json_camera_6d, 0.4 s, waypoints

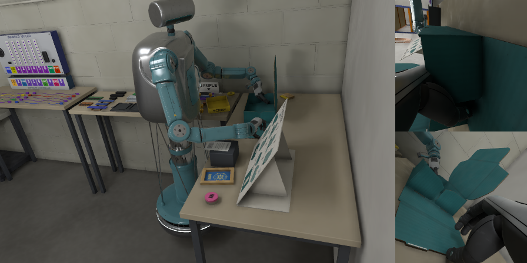R 320 4 1565, 45 50 74, 47 -84 28, 34, tips 12 20 124, 21 69 126, 4 70 125. L 438 -186 1911, 71 70 8, 34 -44 83, 0, tips 14 -36 124, 21 -48 125, 4 -53 124. Base. Camera 811, -12 -87 -47
{"right": {"position": [0.320, 0.004, 1.565], "rotation": [-0.758, -0.225, 0.613, 0.472, -0.837, 0.277], "gripper": 0.034, "thumb": [0.012, 0.020, 0.124], "index": [0.021, 0.069, 0.126], "middle": [0.004, 0.070, 0.125]}, "left": {"position": [0.438, -0.186, 1.911], "rotation": [-0.617, 0.564, 0.549, 0.339, -0.440, 0.832], "gripper": 0.000, "thumb": [0.014, -0.036, 0.124], "index": [0.021, -0.048, 0.125], "middle": [0.004, -0.053, 0.124]}, "base": [0.000, 0.000, 0.000]}

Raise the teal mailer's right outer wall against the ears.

{"right": {"position": [0.319, -0.026, 1.560], "rotation": [-0.765, -0.226, 0.604, 0.467, -0.840, 0.278], "gripper": 0.022, "thumb": [0.017, 0.027, 0.125], "index": [0.021, 0.068, 0.125], "middle": [0.004, 0.070, 0.125]}, "left": {"position": [0.437, -0.172, 1.918], "rotation": [-0.585, 0.588, 0.559, 0.349, -0.439, 0.828], "gripper": 0.000, "thumb": [0.016, -0.046, 0.121], "index": [0.021, -0.044, 0.123], "middle": [0.004, -0.054, 0.124]}, "base": [0.000, 0.000, 0.000]}
